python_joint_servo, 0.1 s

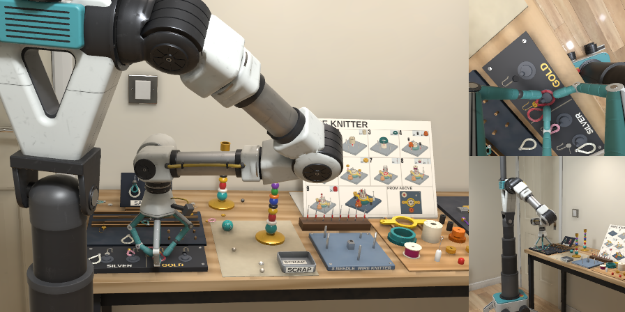R joints 36 47 -94 130 32 -85 -41, 286 -127 -4, 2 -3 -100, -64 76 -4, 25, tips 0 -17 167, 17 10 168, -17 10 167. Torso joints 522. Base. Camera -911 -409 720, 94 9 -33, 12 -99 7
arm.servo_j([0.627, 0.820, -1.646, 2.271, 0.553, -1.476, -0.720])
arm.gripper.move(0.025)
arm.move_thumb(0.000, -0.017, 0.167)
arm.move_index(0.017, 0.010, 0.168)
arm.move_middle(-0.017, 0.010, 0.167)
torso.move(0.522)
base.move(0.000, 0.000, 0.000)

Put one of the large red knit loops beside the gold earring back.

arm.servo_j([0.627, 0.819, -1.646, 2.270, 0.552, -1.475, -0.720])
arm.gripper.move(0.011)
arm.move_thumb(0.000, -0.015, 0.165)
arm.move_index(0.011, 0.008, 0.165)
arm.move_middle(-0.012, 0.007, 0.165)
